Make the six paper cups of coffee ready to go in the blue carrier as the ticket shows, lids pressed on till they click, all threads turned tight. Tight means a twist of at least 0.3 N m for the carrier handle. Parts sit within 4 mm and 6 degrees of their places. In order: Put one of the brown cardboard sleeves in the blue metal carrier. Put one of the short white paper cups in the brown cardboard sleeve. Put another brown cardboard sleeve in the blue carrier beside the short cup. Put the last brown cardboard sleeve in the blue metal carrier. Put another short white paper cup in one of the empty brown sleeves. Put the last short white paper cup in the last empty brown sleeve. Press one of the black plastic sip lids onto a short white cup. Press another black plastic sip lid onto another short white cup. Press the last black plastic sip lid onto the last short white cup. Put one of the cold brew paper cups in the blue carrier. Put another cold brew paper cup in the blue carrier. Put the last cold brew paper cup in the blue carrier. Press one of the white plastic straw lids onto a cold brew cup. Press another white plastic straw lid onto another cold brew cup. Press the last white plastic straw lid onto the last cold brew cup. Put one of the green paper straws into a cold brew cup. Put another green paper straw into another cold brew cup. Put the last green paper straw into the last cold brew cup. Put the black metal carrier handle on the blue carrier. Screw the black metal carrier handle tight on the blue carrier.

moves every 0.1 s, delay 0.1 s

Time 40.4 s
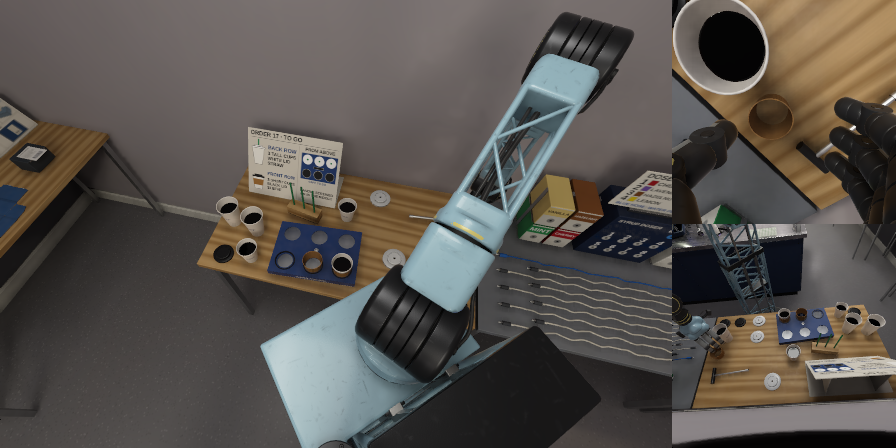C558 R615754396499600501444498583089t500443676i530555678m500555678r470555678e596574368

R517538503e515536505
R511538502e512536506
R504531500e507529506
R501521500e504520504
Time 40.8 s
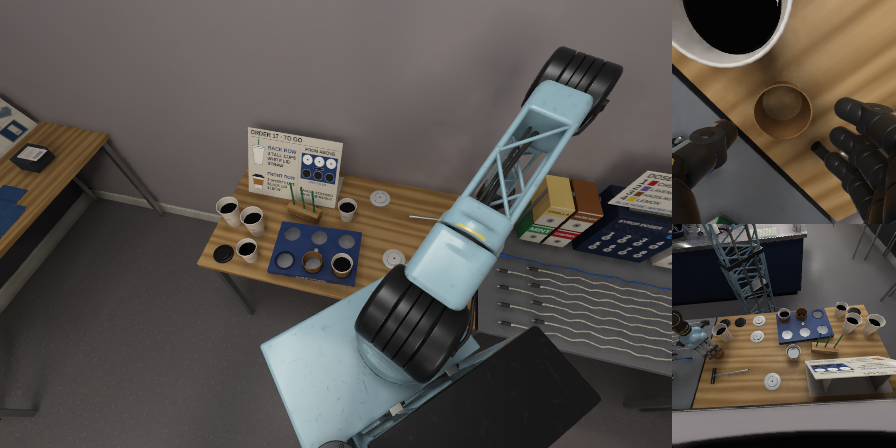C558 R623768397499600501444499583089t500443676i530555678m500555678r470555678e603588369

R499510500e501511503
Re500503501
hold
hold
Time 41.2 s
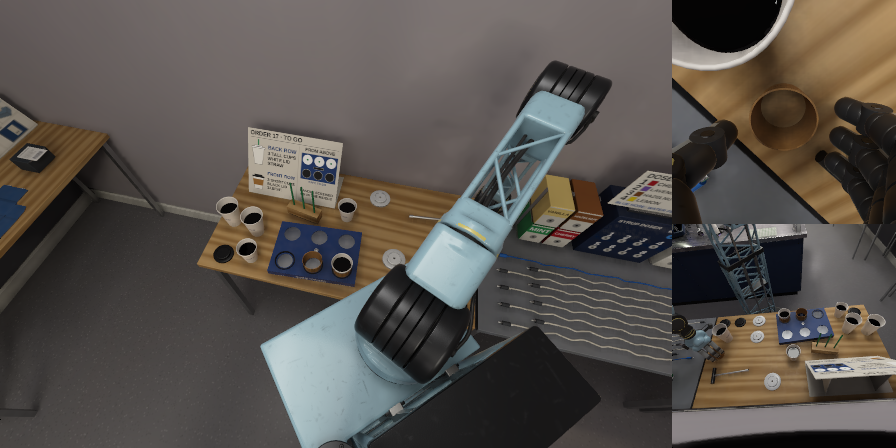C558 R623774397499600501444498583089t500443676i530555678m500555678r470555678e604594370

R500510500
R500520500t500502500i500498500m500498500r500498500
R499526499t500506500i500494500m500495500r500495500
R500521501t500509500i500491500m500492500r500491500
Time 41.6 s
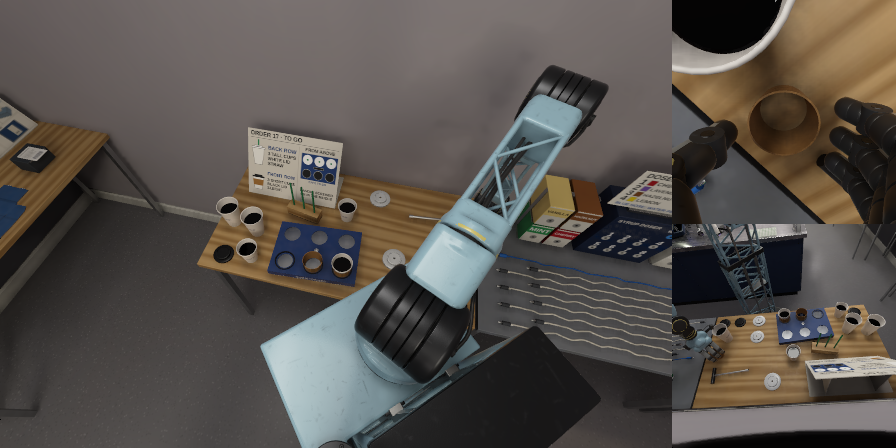C558 R623778397499600501444499583089t500443676i530555678m500555678r470555678e604597371

R499513500t500505500i500495500m500495500r500495500
Rt500505500i500495500m500495500r500495500
Rt500500501i500500501m500499500r500500501
Rt500503500i500498500m500498500r500498500
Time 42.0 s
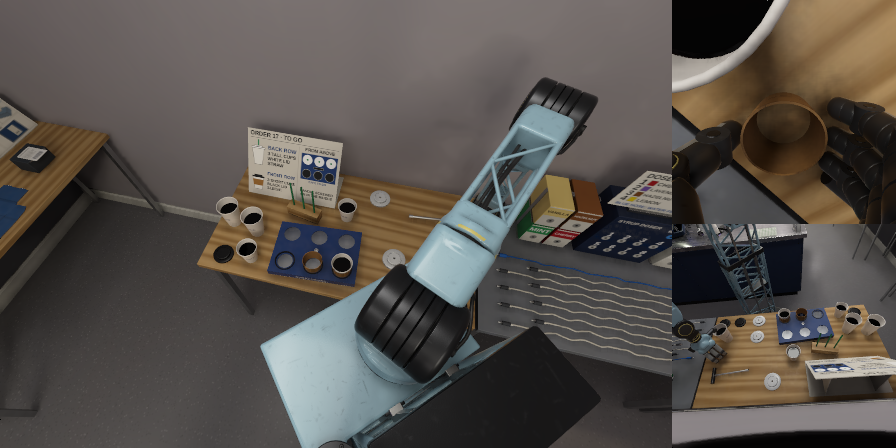C558 R623784397499600501444499583075t500450676i530548678m500548678r470548678e605603372

Rt500504500i500498500m500498500r500498500
hold
Rt500504500i500498500m500497500r500498500
R500496500i500498500m500496500r500498500
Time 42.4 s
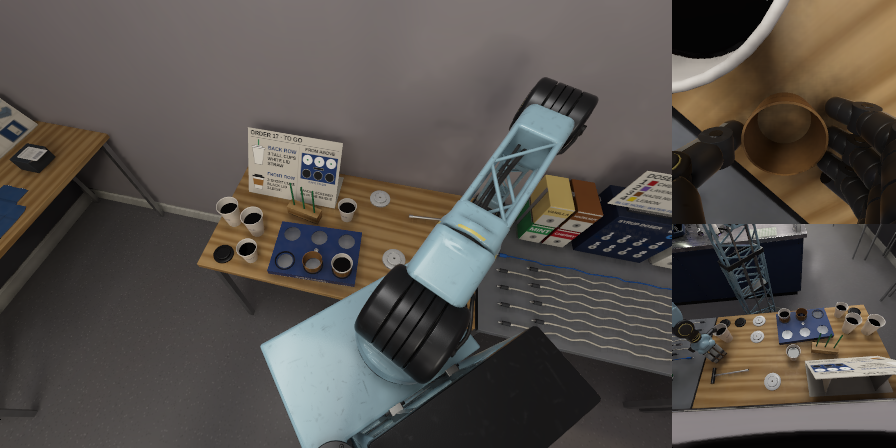C558 R623784397499600501444498583073t500452676i530545678m500548678r470546678e605603372

R500489500r500498500
R500483500t500504500i500498500m500495500r500498500
R500481499
R500485499
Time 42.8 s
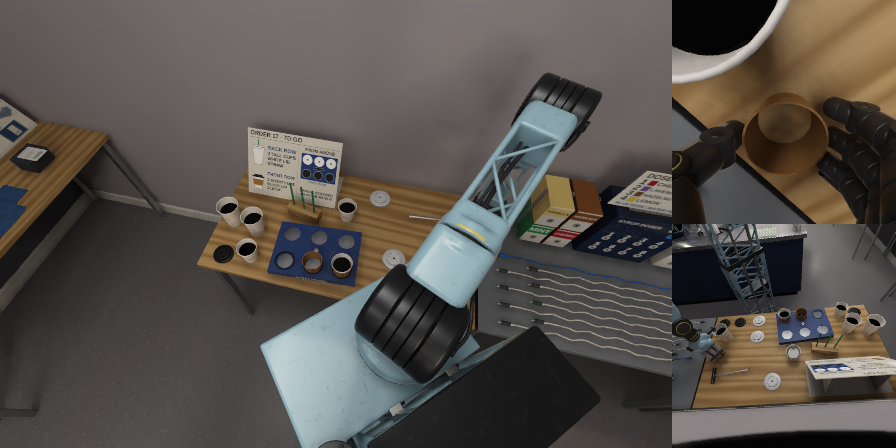C558 R623780397499600501444498583072t500453676i530544678m500548678r470544678e605599371

R500492500t500504499i500499500m500494499r500499500
hold
hold
hold
